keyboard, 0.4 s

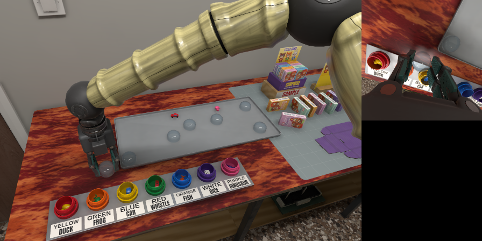R -201 557 435, 0 100 1, 92 -1 39, 41. Camera 647, 2 66 75, 100 -3 0

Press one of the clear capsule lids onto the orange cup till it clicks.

> a13 f6 s63 x5
